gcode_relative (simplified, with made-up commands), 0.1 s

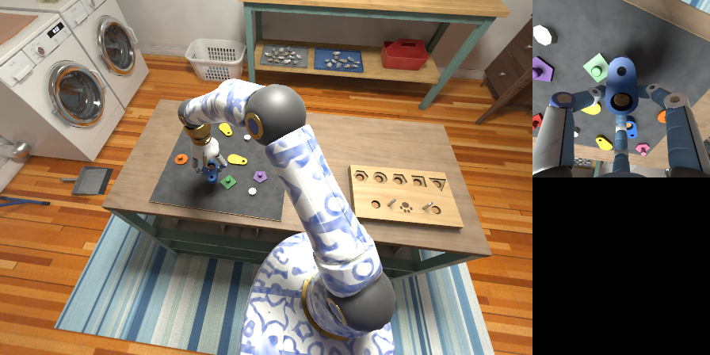R 438 409 102, 1 2 -100, 23 97 2, 41, tips 0 -30 146, 26 16 147, -22 13 146. Base. Camera 8 159 777, 52 6 -85, 12 -99 0

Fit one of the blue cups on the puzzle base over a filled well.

G91 G1 X-2.2 Y-23.3 Z1.8 A0.0 B0.0 C3.2 S26.5
